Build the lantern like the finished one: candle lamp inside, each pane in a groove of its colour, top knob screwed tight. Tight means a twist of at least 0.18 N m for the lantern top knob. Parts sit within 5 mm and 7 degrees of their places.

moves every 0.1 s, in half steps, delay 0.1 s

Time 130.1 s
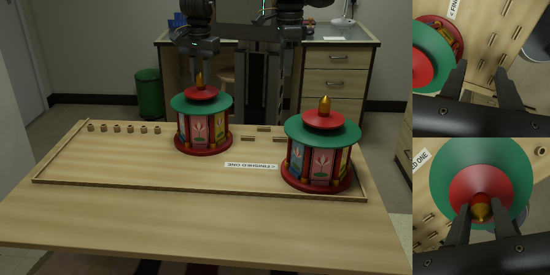C530 R492599505500600500427500568029e459514556 L549589491500600500498500600040e607504507

R500500500500632500500e500500500
R500500500500634500500e502500500
R500500500500630500500e500500500
R500500500500632500500e500500500
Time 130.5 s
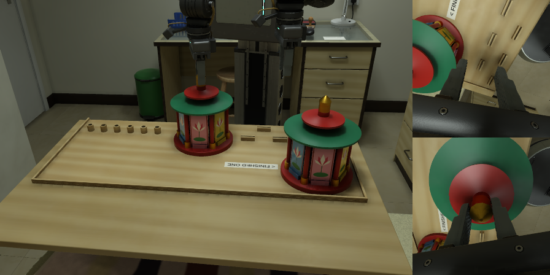C530 R492599505500600500497500600029e459514556 L549589491500600500498500600040e607504507

R500500500500630500500e500500500
R500500500500634502500e502500500
R500500500500634502500e500500500
R500500500500632500500e500498500
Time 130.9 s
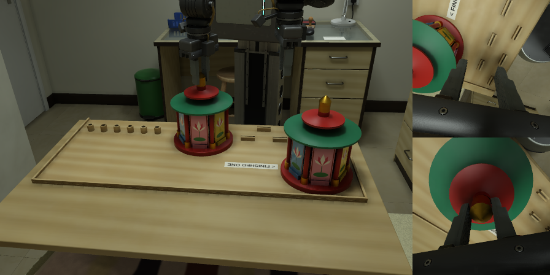C530 R492599505499600500576500564029e459514556 L549589491500600500498500600040e607504507

R500500500498626500500
R500498500500604500500
R500498500500572500510
R500498500500520500507e500500500
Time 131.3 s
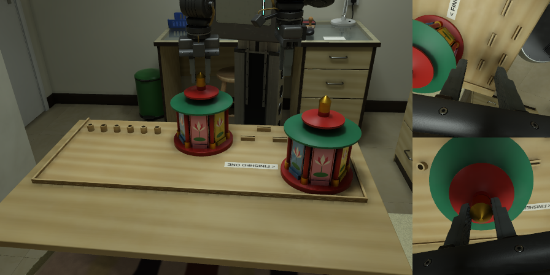C530 R492599505500600501600501492029e459516556 L549589491500600500498500600040e607504507

R500498500500472500500
R500500502500426500500
R500500502500396500500e509476509
R500500502500382500500
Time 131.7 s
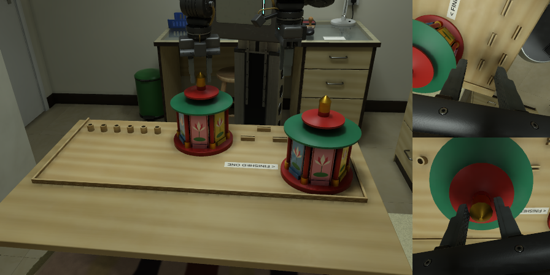C530 R492599505499600500596501527036e459514556 L549589491500600500498500600040e607504507

R500500500500378500500
R502500500500380500500e517472508
R500500500500378500500
R500498502502378500500
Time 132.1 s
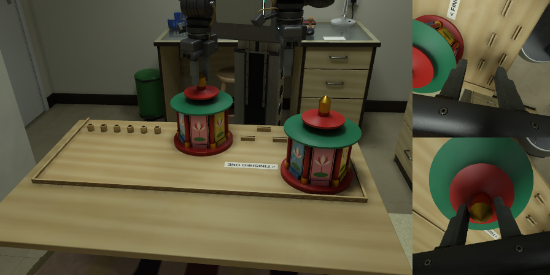C530 R492599505499600500545501589036e463508559 L549589491500600500498500600040e607504507

R500500502502380500500
R500498500500378500500e505490505
R500500500500378498500e498498502
R498500500500378498500e496502499
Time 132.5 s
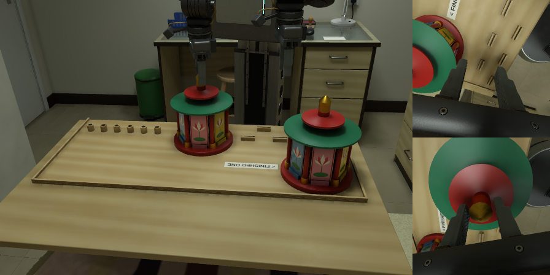C530 R492599505499600500474500597036e465506559 L549589491500600500498500600040e607504507

R498500500500380500500e500500500
R500498500500380500500e500500500
R502498500500380500500e502500500
R500500500500378500500e498502500
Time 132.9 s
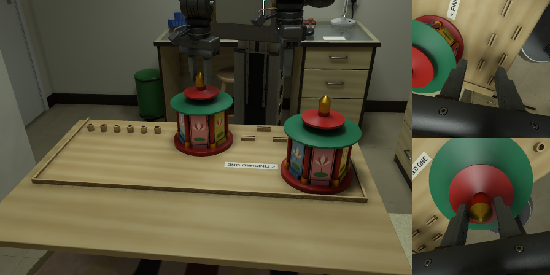C530 R492599505500600500407499538036e464506559 L549589491500600500498500600040e607504507

R500500500500378500500e498502500
R500500500500378500500e496502499
R500500502500378500500e498500500
R500500502500380500500e500500500
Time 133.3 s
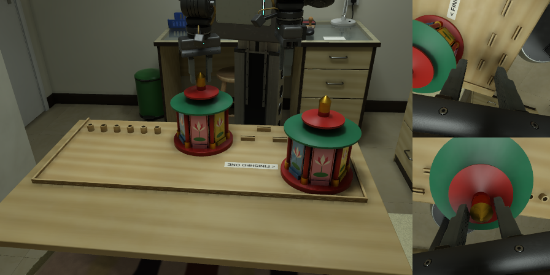C530 R492599505499600500406499466036e464506559 L549589491500600500498500600040e607504507

R500500500500384500500e502498500
R500500500502404500500
R500500500502434500489e502498500
R500500500500482500500
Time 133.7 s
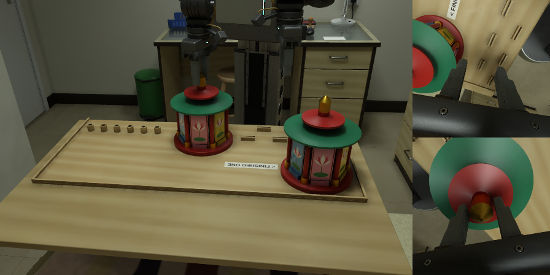C530 R492599505499600500456500410034e465505559 L549589491500600500498500600040e607504507

R500500500500530500500
R500500502500574500500
R500502500498602500500
R500502500498618500500
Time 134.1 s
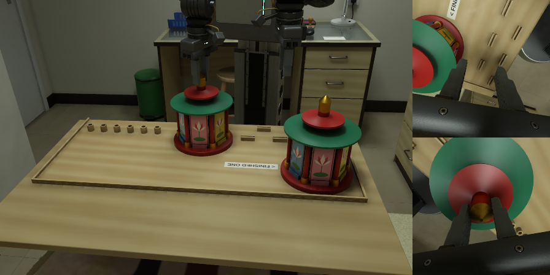C530 R492599505499600500432500427029e464507559 L549589491500600500498500600040e607504507

R500500502500620500500
R500500502500622500500
R500500502500620500500e489524492
R500500502500620500500e494512497
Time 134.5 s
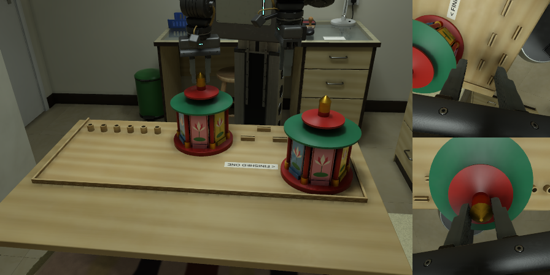C530 R492599505499600500400499500029e460513557 L549589490500600500498500600040e607504507

R500500502500618500500e498504500
R500500500500620500500e500500500
R500500500500620500500e500500500
R500500500498620500500e500498500
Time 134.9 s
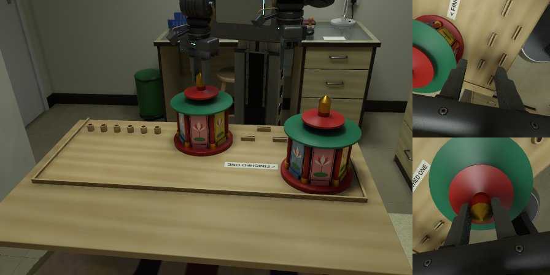C530 R492599505500600501440499580029e459514556 L549589491500600500498500600040e607504507

R500500500498618500500e500498500
R500500500500618500500e500500500
R500500500500620500500e500500500
R500500500500622500500e498504500
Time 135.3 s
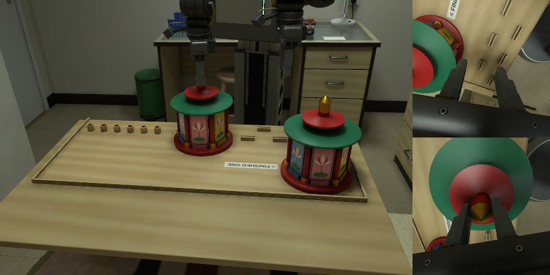C530 R492599505500600500506500600029e459514556 L549589491500600500498500600040e607504507

R500500500500616500500e500500500
R500500500500594500500
R500500500500566500500e500498500
R500500500500538500500
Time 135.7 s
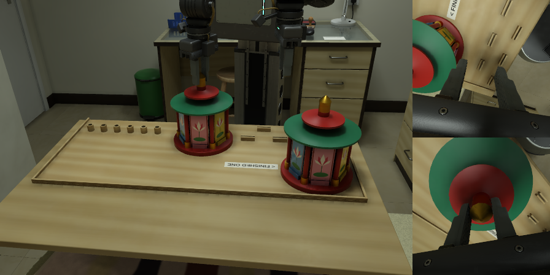C530 R492599505500600500573500569029e459515556 L549589491500600500498500600040e607504507

hold
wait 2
R500500500500500500490
hold
hold
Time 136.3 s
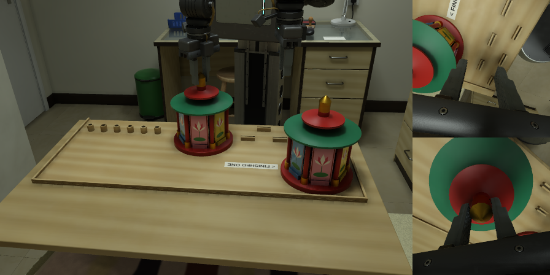C530 R492599505500600500577500563029e459514556 L549589491500600500498500600040e607504507

hold
R500500500500506500500
R500500500500518500500
R500502500500528500500e500500500
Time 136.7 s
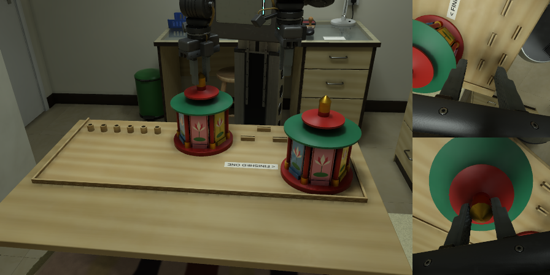C530 R492599505500600500580500560029e459515556 L549589491500600500498500600040e607504507

R500502500500532500500
R500502500500526500500e504492503
R500502500500516500500
hold
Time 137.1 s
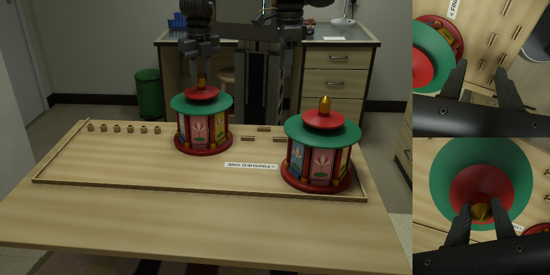C530 R492599505500600500589500546029e459514556 L549589491500600500498500600040e607504507

hold
R500504500500512500500
R500506500500520502500
R500506500500518500500
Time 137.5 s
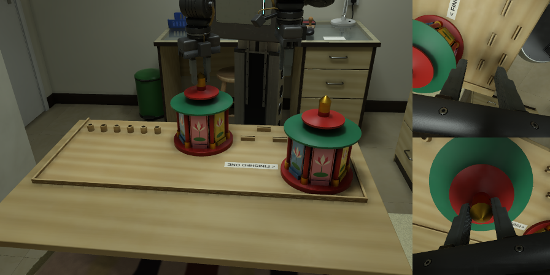C530 R492599505500600500591500542029e459514556 L549589491500600500498500600040e607504507

hold
hold
R500500500500500500500
hold
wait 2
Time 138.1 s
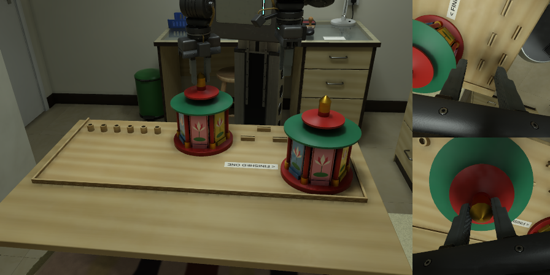C530 R492599505500600500593500537029e459514556 L549589491500600500498500600040e607504507

R498500500500500500527
hold
hold
R500500500
hold
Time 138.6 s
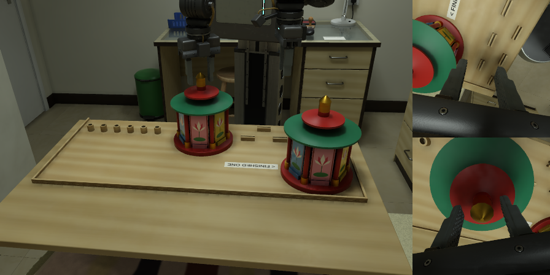C530 R491599505500600500593500537056e459514556 L549589491500600500498500600040e607504507

hold
hold
R500484500
R500464502
R499438504e513450520
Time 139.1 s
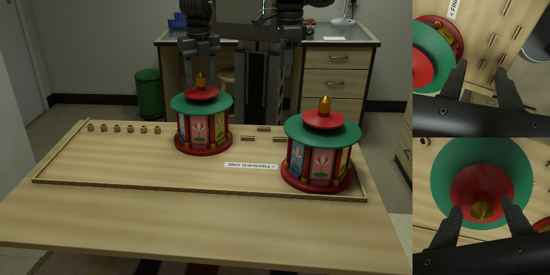C530 R492597505500600500593500537056e459514556 L549589491500600500498500600040e607504507

R497420510e514434530
R488410527
R477414547500502500500e469432548
R462432569e447430561
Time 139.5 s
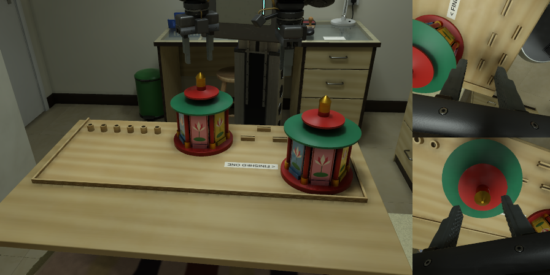C530 R490580510499600500593501536056e458499564 L550589491499600500498500600040e607504507

R454448584
R453466588
R461480577
R475492549
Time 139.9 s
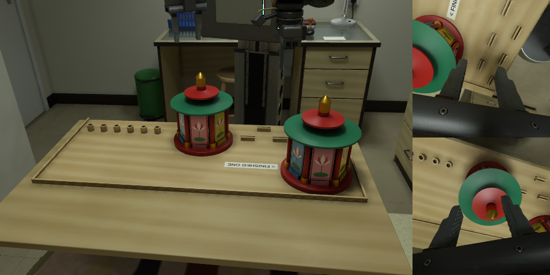C530 R482572524500600499593501536056e448491574 L549589491500600500498500600040e607504507

hold
R500500502
hold
hold
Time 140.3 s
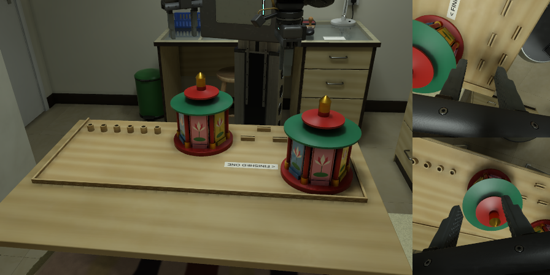C530 R480572528500600500593500536056e442490578 L549589491500600500498500600040e607504507

hold
hold
hold
hold
hold
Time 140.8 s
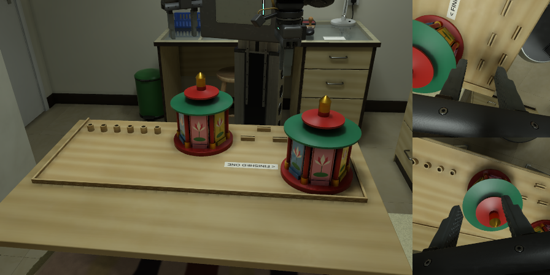C530 R480572528500600500593500536056e442490578 L549589491500600500498500600040e607504507

hold
hold
hold
hold
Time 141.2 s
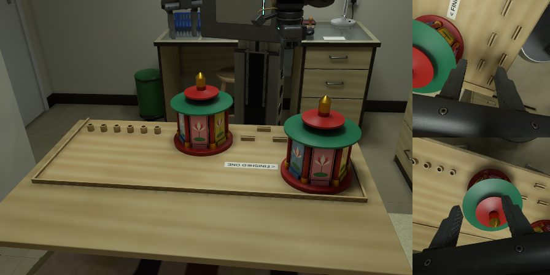C530 R480572528500600500593500536056e442490578 L549589491500600500498500600040e607504507

hold
hold
hold
hold
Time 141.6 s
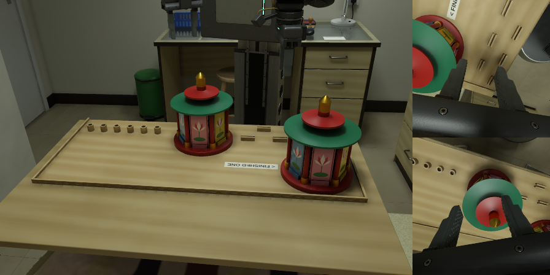C530 R480572528500600500593500536056e442490578 L549589491500600500498500600040e607504507

done
